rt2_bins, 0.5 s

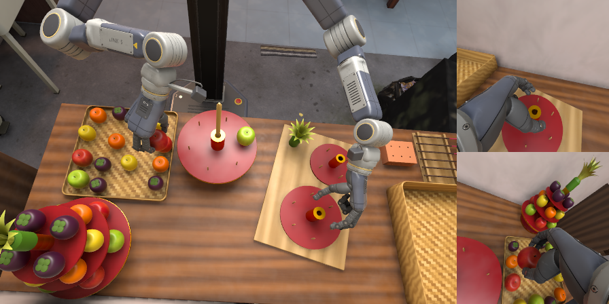R 552 -76 198, 0 0 -100, 87 -49 0, 45, tips 15 16 124, 24 76 125, 6 76 125, -9 41 57, -21 40 52. L 695 398 122, 33 -55 -77, -86 -51 0, 70, tips 15 -4 125, 24 -89 126, 7 -89 125, -10 -41 66, -22 -39 60. Base. Camera 820 94 809, -37 3 -93, -6 100 6

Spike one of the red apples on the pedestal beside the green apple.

0 155 209 161 129 128 128 175 128 128 128 128 128 128 128 128 128 128 130 127 128 129 127 128 128 128 128 128 128 71 128 128 128 128 128 128 128 128 128 128 128 128 128 128 128 128 128 128
